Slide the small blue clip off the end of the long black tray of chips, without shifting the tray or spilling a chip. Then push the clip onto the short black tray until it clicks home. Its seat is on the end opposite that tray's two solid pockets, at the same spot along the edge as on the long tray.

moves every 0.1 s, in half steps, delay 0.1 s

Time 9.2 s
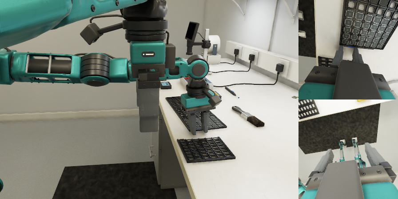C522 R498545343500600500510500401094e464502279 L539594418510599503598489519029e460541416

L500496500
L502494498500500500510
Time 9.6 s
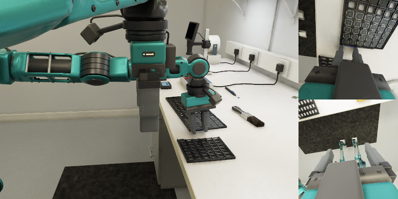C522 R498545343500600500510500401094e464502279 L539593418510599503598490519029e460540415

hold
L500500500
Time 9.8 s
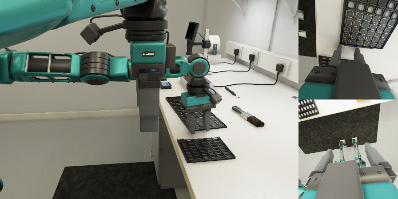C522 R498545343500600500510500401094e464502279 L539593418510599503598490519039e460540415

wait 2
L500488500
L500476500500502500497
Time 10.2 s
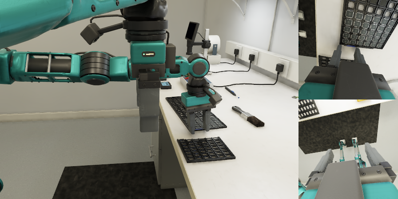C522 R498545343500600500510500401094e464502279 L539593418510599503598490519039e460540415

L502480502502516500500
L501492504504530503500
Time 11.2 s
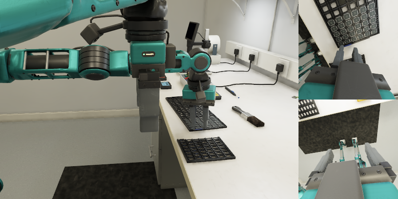C522 R498545343500600500510500401094e464502279 L540589420510599507593493465027e461535411

L501500504506536503497e503488482
L504500503508536501500
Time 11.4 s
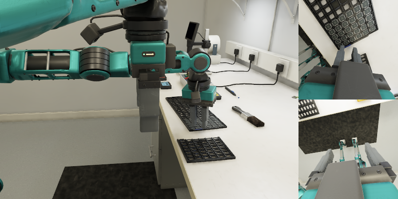C522 R498545344500600500510500401094e464502279 L540589420510599507587495452024e461535412

L503502505508536501500
L501502506506536503500
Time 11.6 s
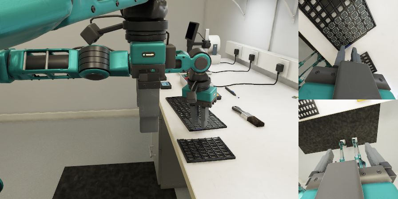C522 R498545343500600500510500401094e464502279 L540589420511599509580497440021e461535410

L501502504506536503500
L504502503506536501500
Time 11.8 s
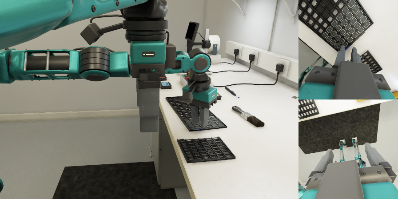C522 R498545344500600500510500401094e464502279 L540589421511599510571499429021e461536412

L503504505506536501497
L501504506506536503500
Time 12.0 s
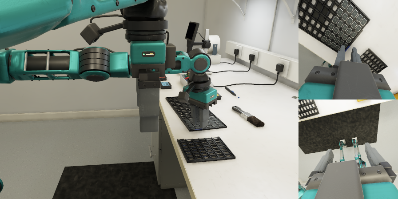C522 R498545343500600500510500401094e464502279 L540589421512599510560501420021e460537413

L501502504506536503497
L502502502506536501500
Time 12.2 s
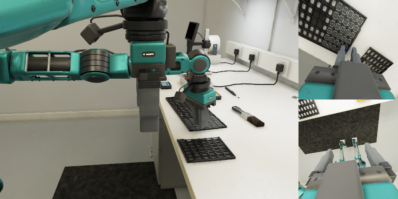C522 R498545344500600500510500401094e464502279 L541590422512599511548504412018e460538414

L501506504506536501500
L501506504506532501500
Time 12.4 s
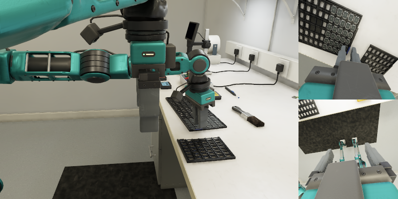C522 R498545343500600500510500401094e464502279 L541590422513598511535506407018e460539416

L502502500504520501500
hold
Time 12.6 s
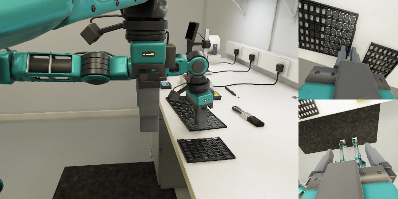C522 R498545343500600500510500401094e464502279 L541591423515598512523508403018e459540417

hold
L500502500498500500500
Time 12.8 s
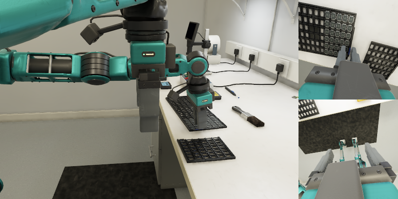C522 R498545343500600500510500401094e464502279 L541591423515598512519509402018e459541417

L498504500
L498508502498500500500
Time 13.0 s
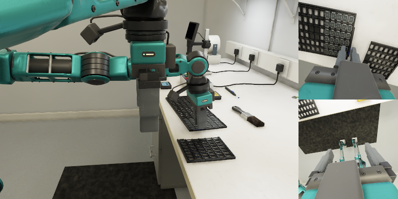C522 R498545343500600500510500401094e464502279 L541591423515598511519508402018e459541417

L500508502
L500504500498500500500
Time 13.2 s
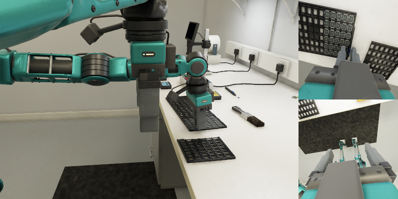C522 R498545343500600500510500401094e464502279 L541592423515598511519508402018e459542419

hold
hold
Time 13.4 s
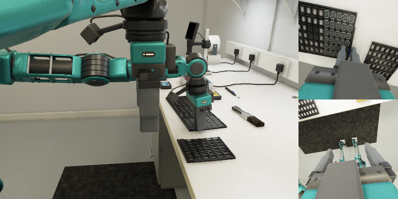C522 R498545343500600500510500401094e464502279 L541592423515598510519507402018e459542419

L500502500
L500506500
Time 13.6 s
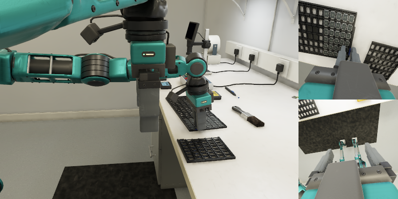C522 R498545343500600500510500401094e464502279 L541592423515598510519507402018e459542419

L498510500
L498512500
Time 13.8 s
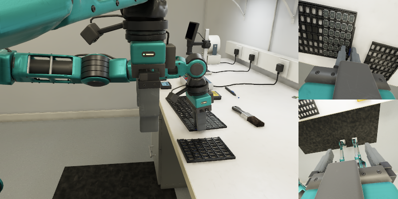C522 R498545343500600500510500401094e464502279 L541593423515598510519507402018e459542419

L496518499
L494522499
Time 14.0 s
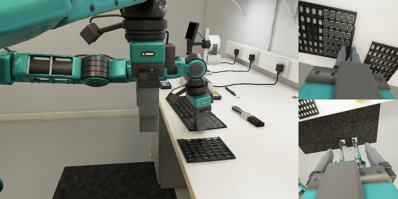C522 R498545343500600500510500401094e464502279 L541593423516598510519507402018e459543419

L494524499
hold
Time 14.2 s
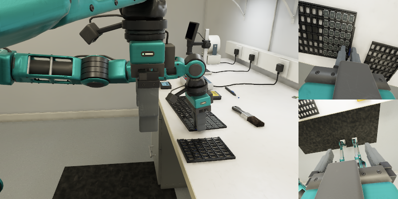C522 R497545343500600500510500401094e464502279 L541593423516598511519508402018e458544420

hold
L496524499497498504497
hold
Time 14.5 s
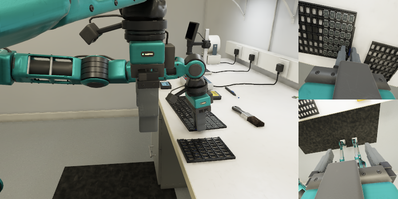C522 R497545343500600500510500401094e464502279 L541593423516598511519508402018e458544421

hold
L496524499497500504496
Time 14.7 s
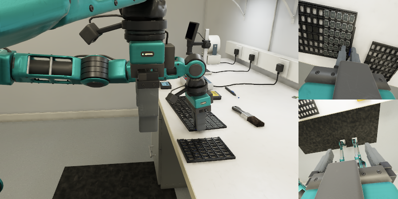C522 R497545343500600500510500401094e464502279 L541593423516598511520508402017e459544420

hold
hold
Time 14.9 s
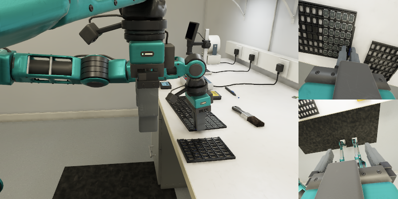C522 R497545343500600500510500401094e464502279 L540593423516598511519508402014e459543420

L498528502498498502500
L496532501
L496536501
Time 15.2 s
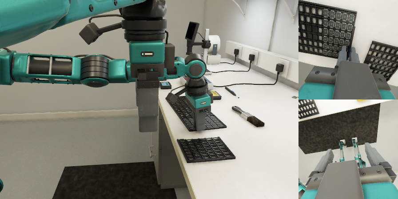C522 R497545343500600500510500401094e464502279 L540593423516598510519507402014e459543420

L496540501e497510506
hold
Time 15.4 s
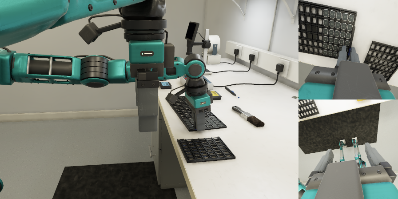C522 R497545343500600500510500401094e464502279 L540593423516598510520507402014e458544420

hold
hold
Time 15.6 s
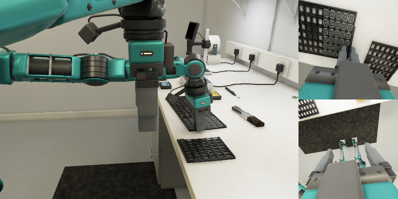C522 R497545343500600500510500401094e464502279 L540593423517598511520507402014e458543421

L496540501499500504497
hold
hold
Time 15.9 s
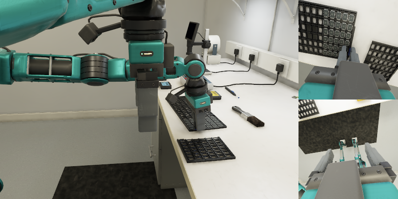C522 R497545343500600500510500401094e464502279 L540593423516598511519507402014e458543421

L496540501497498504496
hold
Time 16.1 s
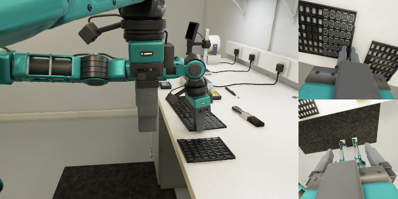C522 R497545343500600500510500401094e464502279 L540593423516598511519508402013e458543421

hold
L497540504490500500500
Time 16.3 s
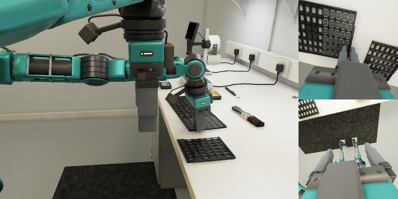C522 R497545343500600500510500401094e464502279 L540593423516598511520507402012e458543421

L497538504482500499500
L497538504486498502500
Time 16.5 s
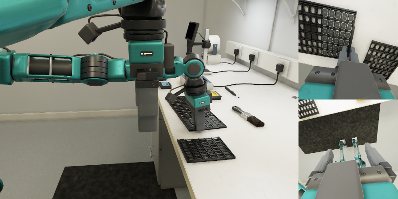C522 R497545343500600500510500401094e464502279 L540593423517598506519503402012e458543422

L497538504493498503500
hold
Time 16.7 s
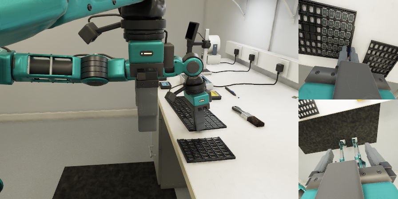C522 R497545343500600500510500401094e464502279 L540593423518598503520499402012e458544423

hold
L497540504498500502500
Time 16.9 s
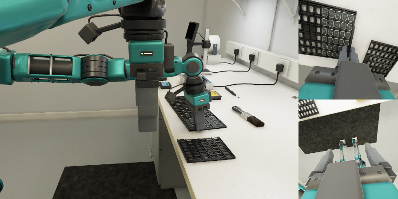C522 R497545343500600500510500401094e464502279 L540593423518598502520499402012e458544424

L497540504492500501500
L497540504486500502500
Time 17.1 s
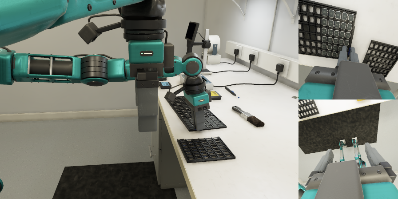C522 R497544343500600500510500401094e464502279 L540593423518598502519498402012e457544424

hold
L498540502
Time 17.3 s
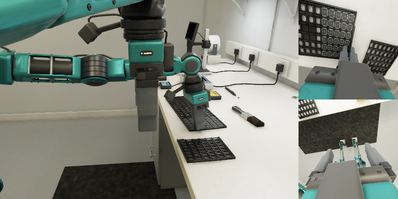C522 R497544343500600500510500401094e464502279 L540593423519598497519493402009e457544425

hold
L498540502496498501500
